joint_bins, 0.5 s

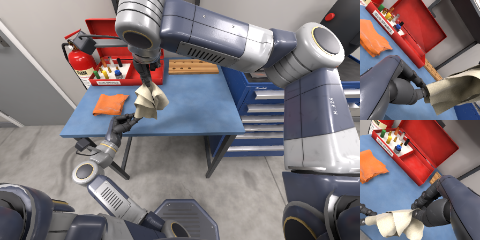R joints 1 111 -76 85 71 -90 68, 470 107 1081, 8 2 -100, 96 28 8, 0, tips 14 37 125, 23 47 125, 5 47 124, -10 43 56, -22 42 51. L joints 87 -36 -41 127 64 -73 8, 434 163 944, 57 -82 -1, -82 -57 0, 0, tips 15 -39 125, 18 -53 126, 7 -45 63, -10 -43 56, -22 -42 51. Torso joints 486. Base. Head 0 52. Camera 108 0 1340, 61 0 -79, 0 -100 0

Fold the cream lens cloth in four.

128 128 128 128 128 128 128 0 128 128 128 128 128 128 128 128 128 128 128 128 128 128 128 130 133 136 130 135 119 131 0 128 128 128 128 128 128 128 128 128 128 128 128 128 128 128 128 128 128 128 128 128
